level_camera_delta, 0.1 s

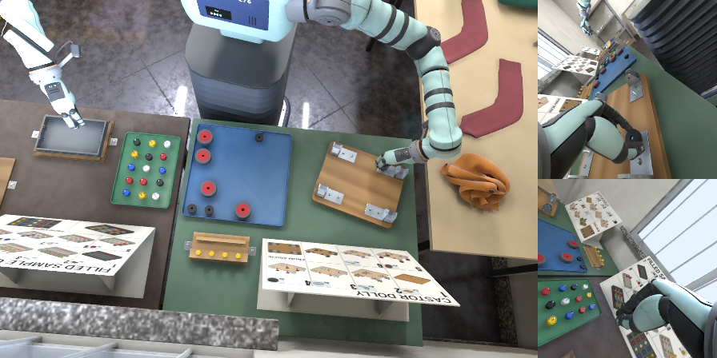R -418 846 430, 6 98 -16, 37 -17 -91, 0, tips 12 34 104, 18 42 105, 4 41 105. L 414 1026 404, 0 100 0, 99 0 15, 11, tips 15 -22 104, 13 -56 105, 5 -36 59. Base. Camera 1065, 6 94 32, 100 -6 0

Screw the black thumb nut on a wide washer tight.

R500500500500500500500t500504499i500497499m500499500 L500500499500554500489t498493499i501505499m500500498 B500500500
